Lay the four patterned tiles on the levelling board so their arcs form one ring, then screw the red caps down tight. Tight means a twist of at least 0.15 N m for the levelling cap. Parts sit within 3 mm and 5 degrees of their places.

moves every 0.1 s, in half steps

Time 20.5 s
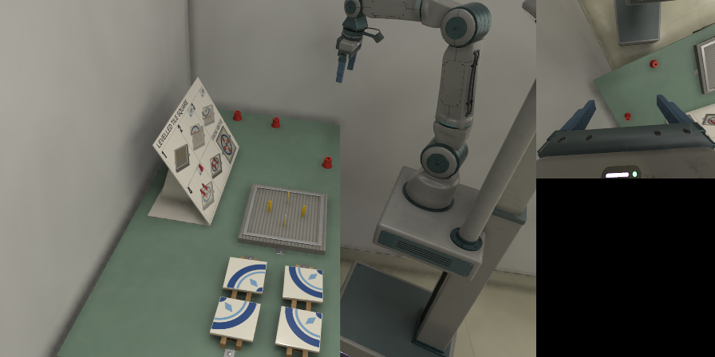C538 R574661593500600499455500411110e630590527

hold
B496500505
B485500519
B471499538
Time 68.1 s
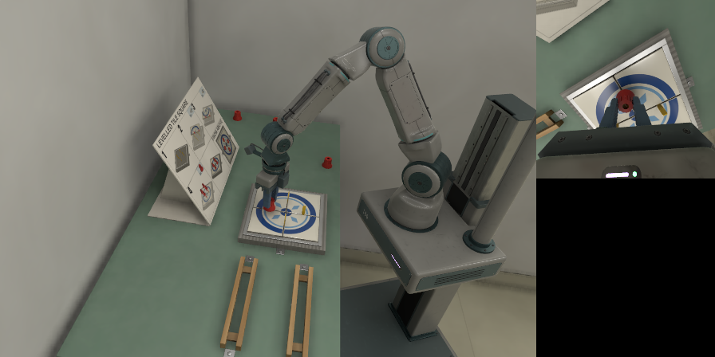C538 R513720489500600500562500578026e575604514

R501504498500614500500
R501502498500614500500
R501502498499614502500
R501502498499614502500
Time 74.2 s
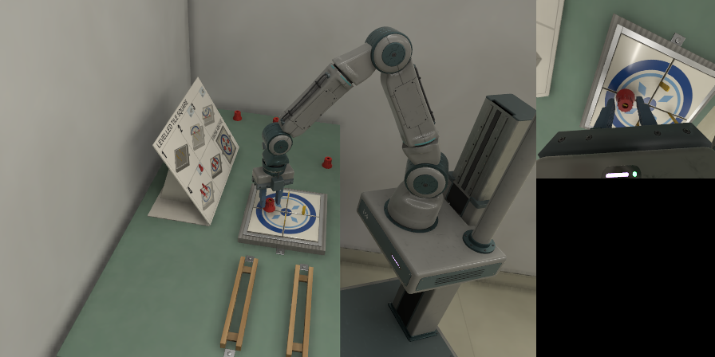C538 R514721489500600500590500543038e576601504

R500500500500390500500
R500500500500390500500e497510541
R500502500500390500500
R500500500500396500500
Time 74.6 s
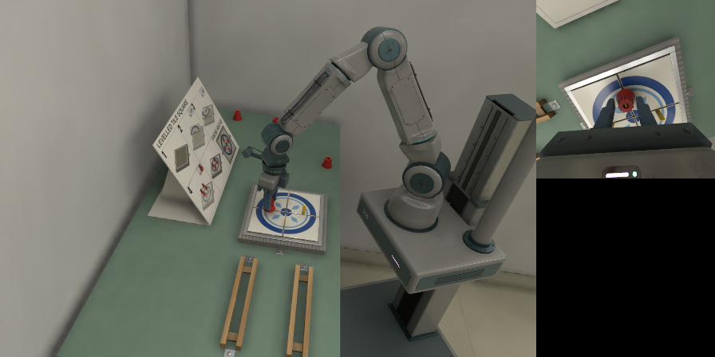C538 R513721489500600500529500596038e575603512

R501500498500426500500
R500500500500468500482
R500500500500530500500
R500500500500584500500
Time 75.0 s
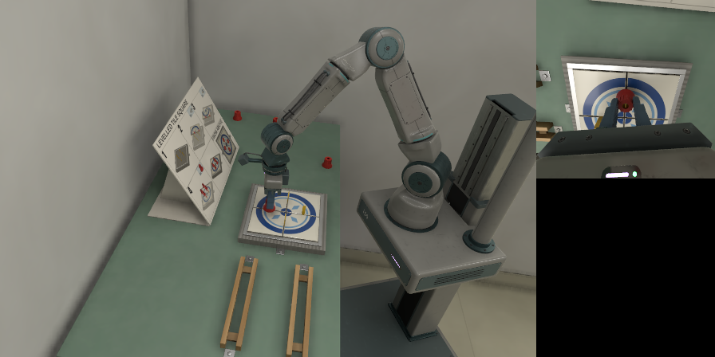C538 R514721489500600500506500600025e575604514

R500500500500610500500
R500500500500614500500
R500500500500612500492
R500500500500612500500
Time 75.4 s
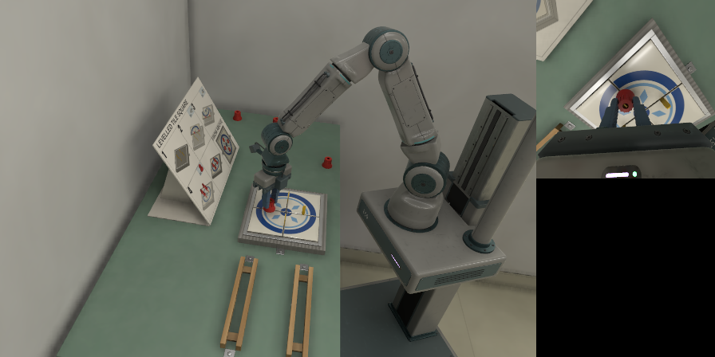C538 R514721489500600500577500563025e575602506

R500500500499612502500
R500500500499612502500
R500500500499612502500
R500500500499612502500
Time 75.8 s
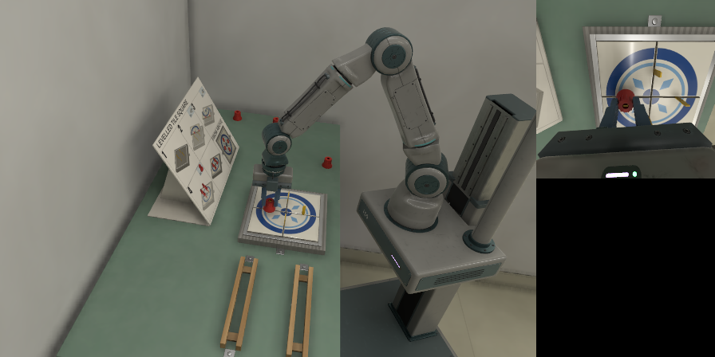C538 R513721489501600500599499485025e576601500

R500500500499612502500
R500500500499612502500
R500500500499612502500
R500500500499612502500
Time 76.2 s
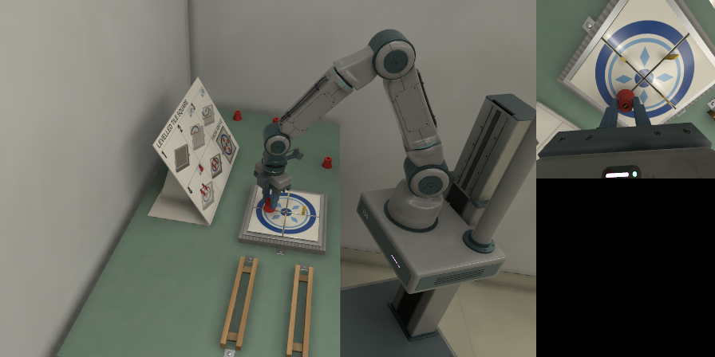C538 R513721489501600500555500417025e576600494

R500500500499612502500
R500500500499612502500
R500500500499612502500
R500500500499612502500
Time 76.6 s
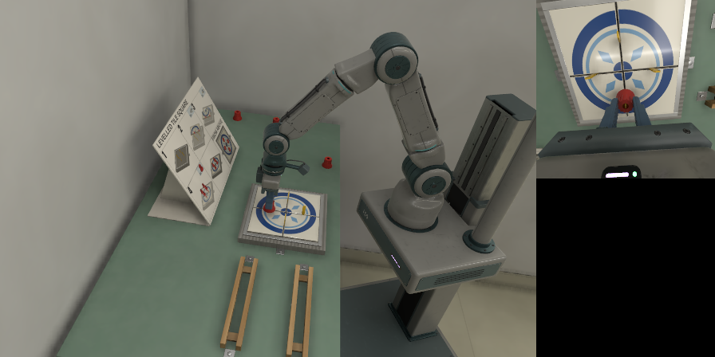C538 R513721489501600500475500403025e576600488

R500500500499612502500
R500500500499612502500
R500500500499612502500
R500500500499612502500
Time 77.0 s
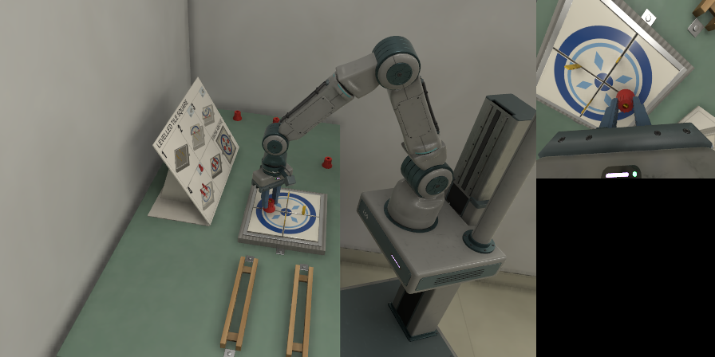C538 R513721489501600500412500453025e576601482

R500500500500612500500e501502477
R500500500500612500500
R500500500499612502500
R500500500502612501500
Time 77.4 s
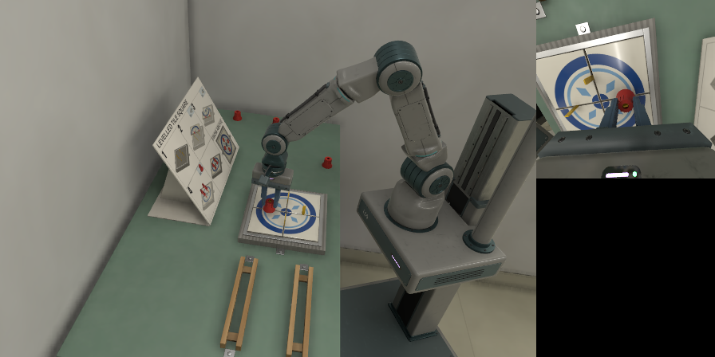C538 R514721489500600500406501534025e576602476

R500500500500612500500
R500500500499612502500
R500500500500612500500
R500500500500612500500
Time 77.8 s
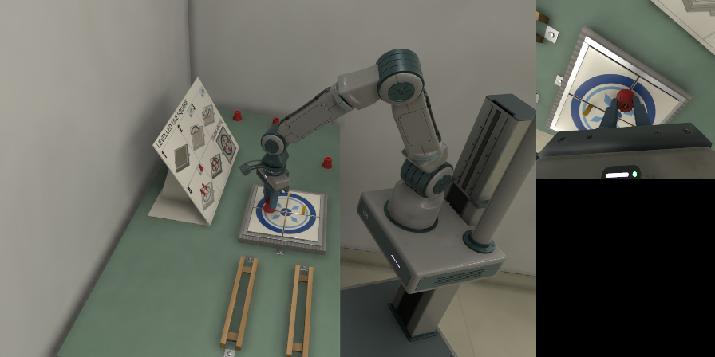C538 R514722489501600500462500593025e575604469

R500500500500612500500
R500500500500604500500e496524440
R500500500500566500500
R498500499502524501500
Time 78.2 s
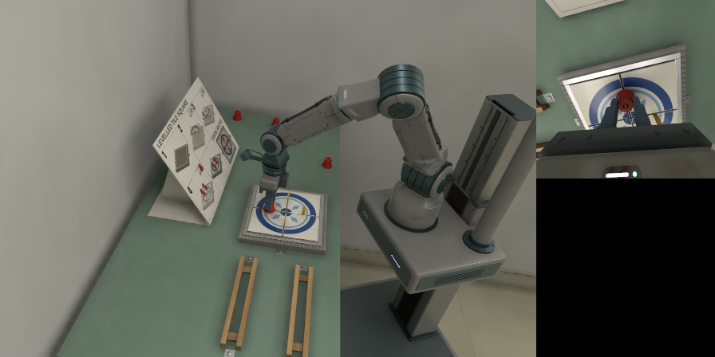C538 R514722489500600500530500595025e575608459

hold
hold
R500500500500454500513
R500500500500408500500
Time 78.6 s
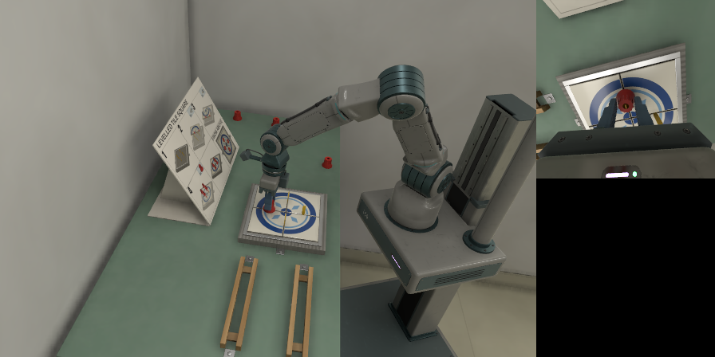C538 R513722489501600500520500598038e575607460

R499500502502388501500
R500498500502388501500
R500498500500390500500
R501500503500390500500
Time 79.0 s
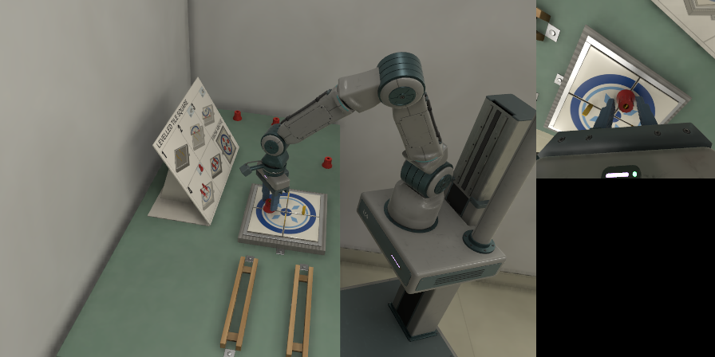C538 R513721489500600500442500581038e576604468

R500500500500388500500
R500500500500388500500
R500500500500390500500
R500500500500390500500
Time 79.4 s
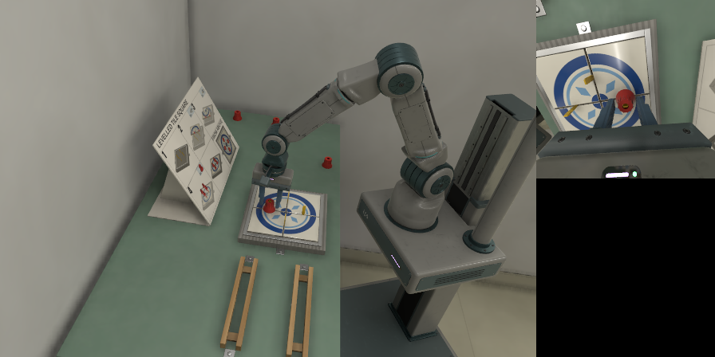C538 R513722489500600500401500512038e576602476

R500500500501390498500
R500500500501390498500
R500500500500390500500
R500498500500390500500
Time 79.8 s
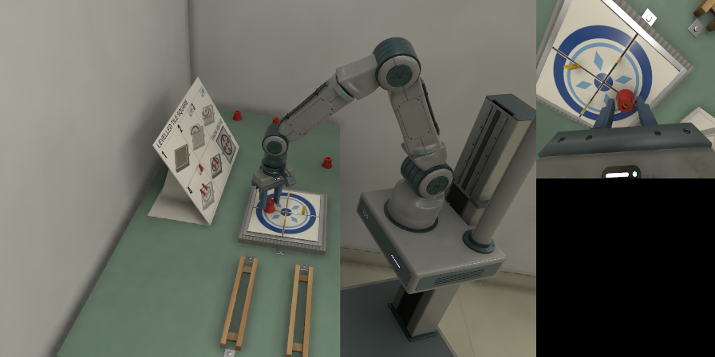C538 R513722489500600500424500435038e576601482

R500500500500390500500
R500500500500388500500
R502500501500388500500
R502500501502390501500
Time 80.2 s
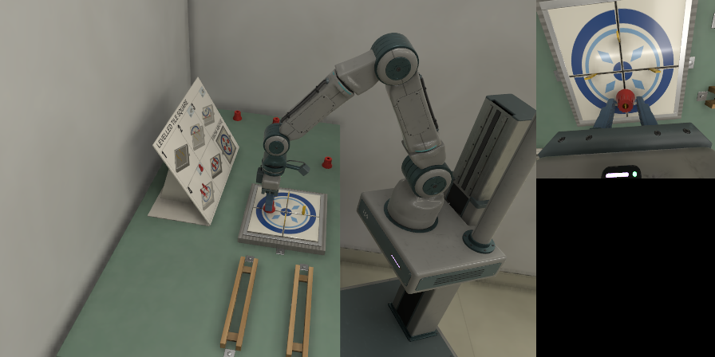C538 R514722489500600500496500400038e576600488

R500500500502390501500
R498500499500390500500
R500500500501390498500
R500500500501390498500
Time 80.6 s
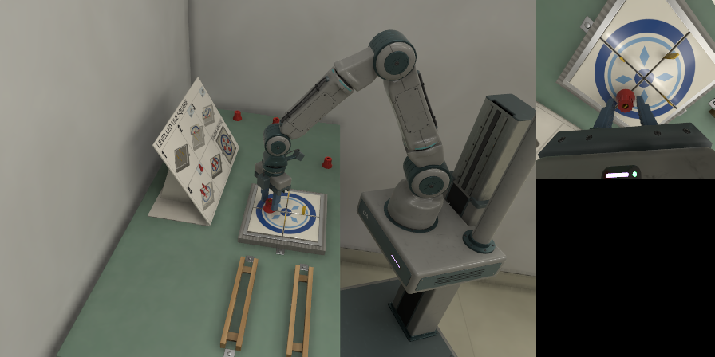C538 R514722489500600500570500429038e576601494

R500500500500388500500
R500500500500388500500
R502500501500390500500
R500500500500390500500
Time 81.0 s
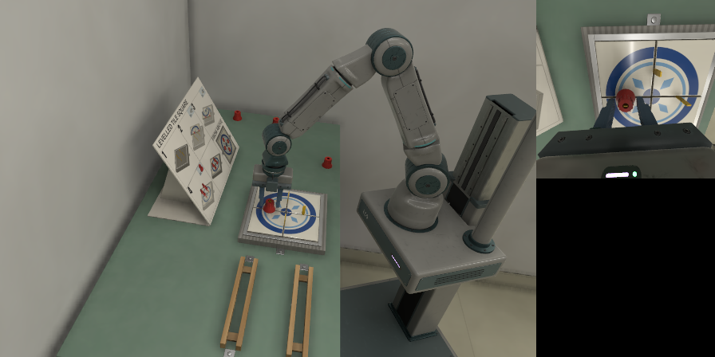C538 R514721489500600500600500504038e576601500

R500500500500390500500
R500500500502390501500
R500500500502390501500
R500500500500388500500
